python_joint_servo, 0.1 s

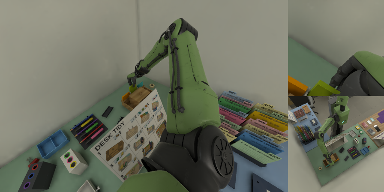R joints -52 130 86 5 130, 567 -451 145, 2 1 -100, 100 0 2, 5, tips 15 36 125, 24 56 126, 6 57 125, -10 43 55. Torso joints 663. Base. Head -49 46. Camera 103 -61 640, 46 -52 -72, -75 -66 0
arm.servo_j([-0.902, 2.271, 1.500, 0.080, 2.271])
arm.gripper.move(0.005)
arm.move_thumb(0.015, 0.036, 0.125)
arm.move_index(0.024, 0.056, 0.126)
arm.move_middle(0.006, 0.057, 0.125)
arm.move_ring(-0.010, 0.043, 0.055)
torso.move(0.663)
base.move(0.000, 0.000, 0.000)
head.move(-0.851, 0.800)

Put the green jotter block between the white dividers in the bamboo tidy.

arm.servo_j([-0.892, 2.256, 1.515, 0.062, 2.256])
arm.gripper.move(0.000)
arm.move_thumb(0.018, 0.052, 0.120)
arm.move_index(0.022, 0.046, 0.122)
arm.move_middle(0.006, 0.050, 0.122)
